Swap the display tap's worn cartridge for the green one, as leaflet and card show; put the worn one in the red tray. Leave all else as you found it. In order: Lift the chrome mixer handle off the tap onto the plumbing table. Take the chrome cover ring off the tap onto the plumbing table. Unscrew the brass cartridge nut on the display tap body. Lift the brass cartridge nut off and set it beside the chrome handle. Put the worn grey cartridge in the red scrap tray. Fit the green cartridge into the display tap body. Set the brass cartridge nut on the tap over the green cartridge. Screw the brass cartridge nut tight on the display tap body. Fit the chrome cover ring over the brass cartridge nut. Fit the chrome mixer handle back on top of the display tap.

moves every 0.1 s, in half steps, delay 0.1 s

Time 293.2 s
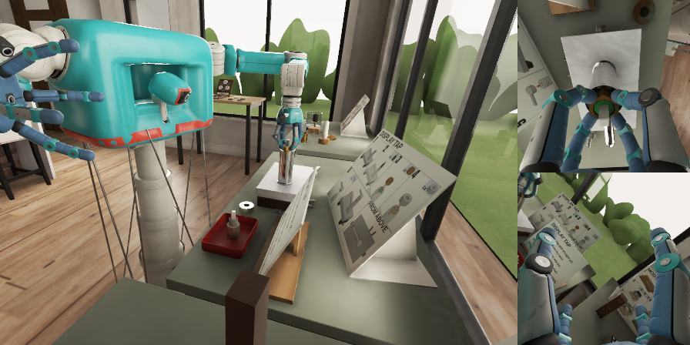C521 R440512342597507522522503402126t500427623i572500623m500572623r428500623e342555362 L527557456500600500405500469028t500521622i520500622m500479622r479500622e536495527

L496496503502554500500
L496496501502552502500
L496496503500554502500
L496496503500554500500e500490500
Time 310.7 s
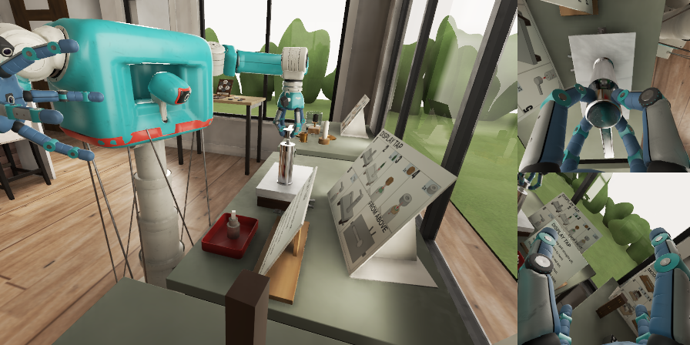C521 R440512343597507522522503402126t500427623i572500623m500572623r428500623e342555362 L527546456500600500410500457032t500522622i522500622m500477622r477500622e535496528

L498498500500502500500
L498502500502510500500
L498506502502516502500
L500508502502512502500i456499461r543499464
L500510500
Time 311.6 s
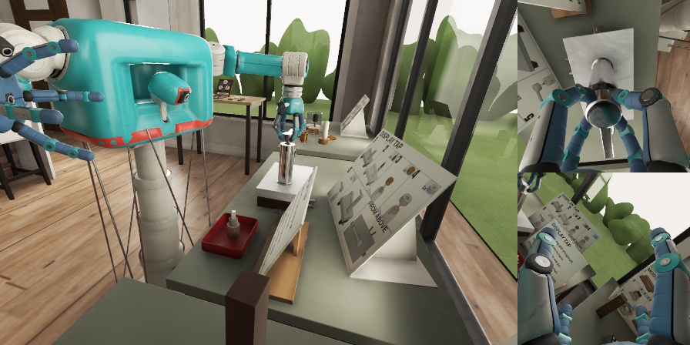C521 R440512343597507522522503402126t500427623i572500623m500572623r428500623e342555362 L527549456499600502406500465032t500522622i522500622m500477622r477500622e535498527

L500508500
L498508500i456499462r543499464
L498508500i456499462r543499464
L498514500i456499462r543499464
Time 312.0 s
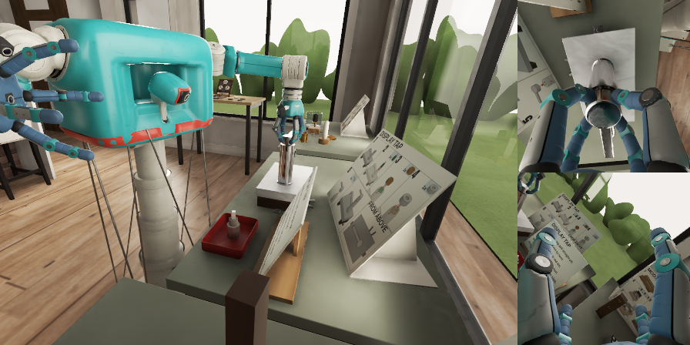C521 R440512343597507522522503402126t500427623i572500623m500572623r428500623e342555362 L527551456500600501406500465032t500522622i522500622m500477622r477500622e535499527

L498518500i456499462r543499464
L498522502i456499462m500544464r543499464
L498526502
L498530502
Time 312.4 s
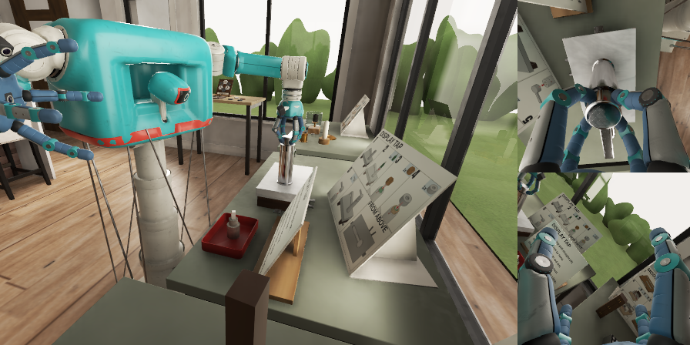C521 R440512343597507522522503402126t500427623i572500623m500572623r428500623e342555362 L527551456500600501406500465032t500522622i522500622m500476622r477500621e535499527

L498534502
L502498500500500500500
L500498500500500502500
hold
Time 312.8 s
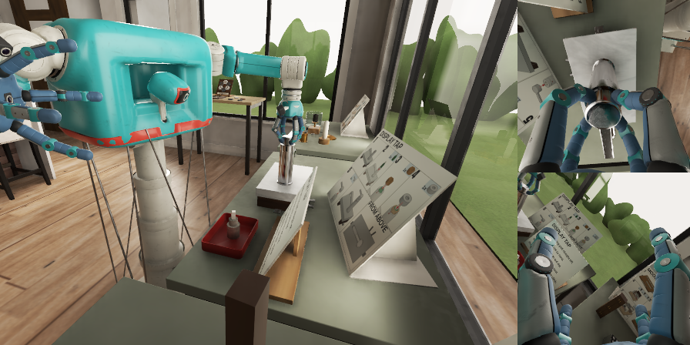C521 R440512343597507522522503402126t500427623i572500623m500572623r428500623e342555362 L527551456500600501406500465032t500522621i522500622m500476622r477500621e535499527

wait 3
L498498500t500473483i461500471m500538473r538500473
Lt500489495i482500492m500517493r517500493
L498496500t500501500i500500501m500500501r500500501
L498494500t500502500i501500500m500498500r499500500
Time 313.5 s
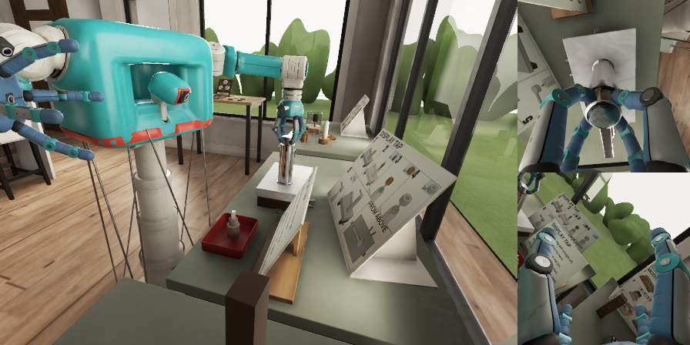C521 R440512343597507522522503402126t500427623i572500623m500572623r428500623e342555362 L527551456500600501406500465032t500522621i522500622m500476622r477500622e535499527

L498488500t500503500i502500500m500498500r498500500
L498478500t500503500i503500499m500497499r497500499
L498466500t500511501i512500500m500490500r490500500
L501458504502500500500t500505501i507500500m500495500r495500500
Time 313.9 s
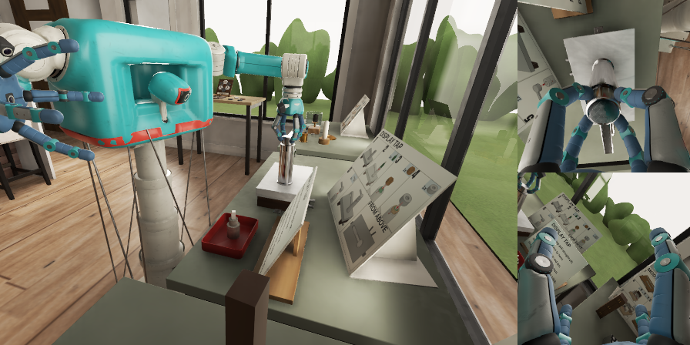C521 R440512343597507522522503402126t500427623i572500623m500572623r428500623e342555362 L527549456500600501406500465039t500526622i526500623m500473623r474500622e535498527

L514452522501500496500t500512501i513500500m500489501r488500501
L529450542498500490500t500514501i514500500m500486501r485500501
L546474572497500484500i513500500
L558500594499500480500t500509500m500491500
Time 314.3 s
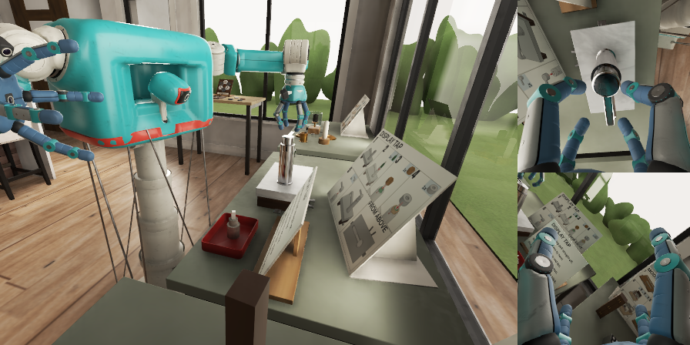C521 R440512342597507522522503402126t500427623i572500623m500572623r428500623e342555362 L530539461503600501406503465062t500538623i538500623m500462623r463500623e535492532

L563512603498500476500
L565512601498500474500
L565512601500500474500
L563512601500500474500
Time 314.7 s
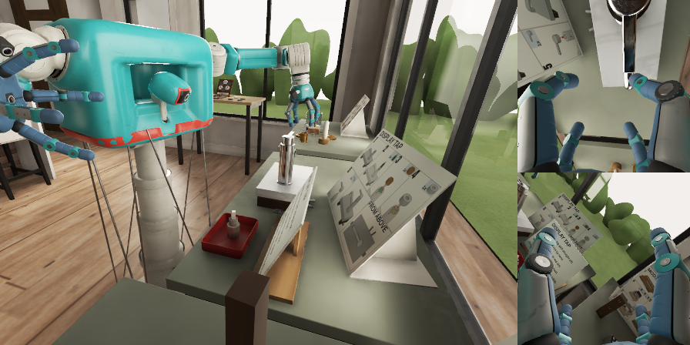C521 R440512343597507522522503402126t500427623i572500623m500572623r428500623e342555362 L544541482521598499408519465079t500547623i546500623m500454623r454500623e526487554

L563512601498500476500
L560512598499500480500
L549508579500500486500
L535506555499500492500
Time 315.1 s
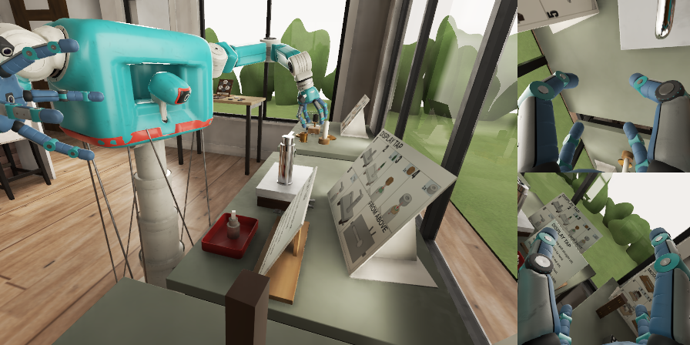C521 R440512343597507522522503402126t500427623i572500623m500572623r428500623e342555362 L559544504538592498413535465080t500547623i546500623m500454623r454500623e512479570

L519502527499500496500
hold
L500498500
hold
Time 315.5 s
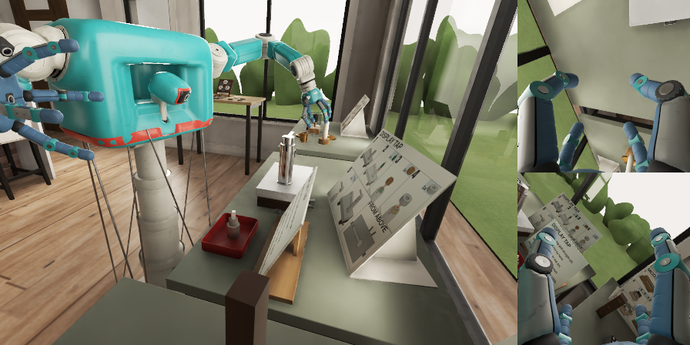C521 R440512343597507522522503402126t500427623i572500623m500572623r428500623e342555362 L564545511542591498415538465080t500547623i546500623m500454623r454500623e508476573

hold
hold
hold
hold
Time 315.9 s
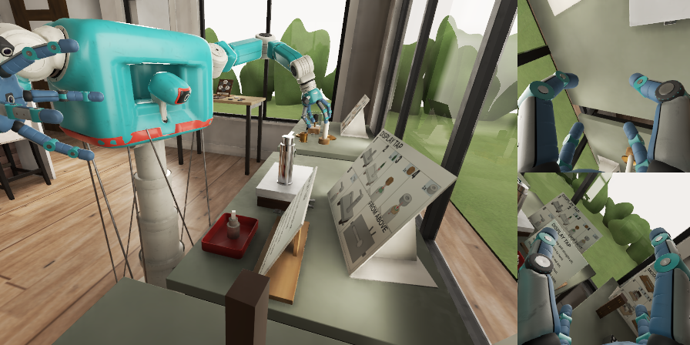C521 R440512343597507522522503402126t500427623i572500623m500572623r428500623e342555362 L564545511542591498415538465080t500547623i546500623m500454623r454500623e508476573

hold
hold
hold
hold
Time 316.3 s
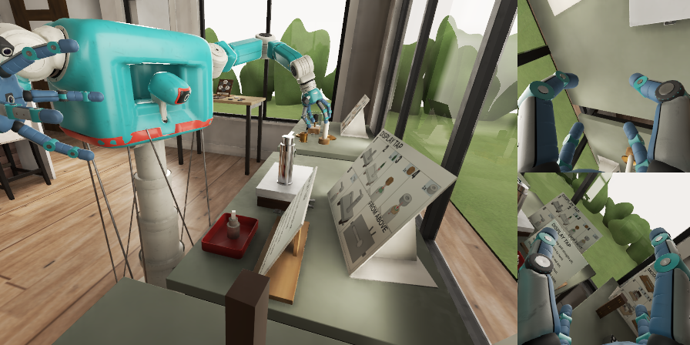C521 R440512343597507522522503402126t500427623i572500623m500572623r428500623e342555362 L564545511542591498415538465080t500547623i546500623m500454623r454500623e508476573

done
